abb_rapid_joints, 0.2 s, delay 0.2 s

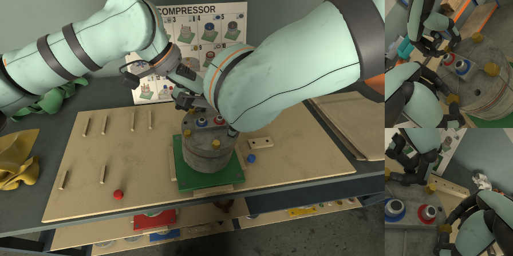R joints 152 48 -119 129 115 -85 156, 445 -98 164, 0 0 -100, 86 -51 0, 6, tips 14 25 90, 15 50 93, 5 37 54. L joints 93 44 -55 95 129 -85 -1, 495 -7 164, 0 0 -100, 9 100 0, 6, tips 15 -25 90, 15 -49 92, 5 -38 53. Torso joints 155. Base. Head -1 37. Camera 207 0 460, 63 -1 -78, -2 -100 1
T_ROB_R: MoveAbsJ [151.8,48.3,-118.7,128.7,114.6,-84.8,156.4], vmax, fine, tool0;
T_ROB_R: g_MoveTo 5.9;
T_ROB_R: Set_thumb [13.9,24.8,90.3];
T_ROB_R: Set_index [15.0,49.6,93.1];
T_ROB_R: Set_middle [5.5,37.1,54.4];
T_ROB_L: MoveAbsJ [93.2,44.3,-55.1,95.5,129.2,-85.1,-0.8], vmax, fine, tool0;
T_ROB_L: g_MoveTo 5.6;
T_ROB_L: Set_thumb [15.1,-25.2,90.2];
T_ROB_L: Set_index [15.2,-49.1,91.8];
T_ROB_L: Set_middle [5.5,-37.6,52.7];
Set_torso [154.9];
Set_base [0.0,0.0,0.0];
Set_head [-1.0,37.0];

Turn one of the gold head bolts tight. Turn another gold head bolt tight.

T_ROB_R: MoveAbsJ [136.5,70.2,-107.2,136.3,89.6,-65.4,102.5], vmax, fine, tool0;
T_ROB_R: g_MoveTo 2.9;
T_ROB_R: Set_thumb [14.8,27.9,90.3];
T_ROB_R: Set_index [15.0,49.0,91.9];
T_ROB_R: Set_middle [5.5,37.1,62.6];
T_ROB_L: MoveAbsJ [102.4,51.2,-67.4,113.5,96.9,-78.3,66.4], vmax, fine, tool0;
T_ROB_L: g_MoveTo 2.4;
T_ROB_L: Set_thumb [15.0,-28.7,90.2];
T_ROB_L: Set_index [14.3,-50.1,91.5];
T_ROB_L: Set_middle [5.5,-36.6,62.7];
Set_base [0.1,-0.1,0.0];
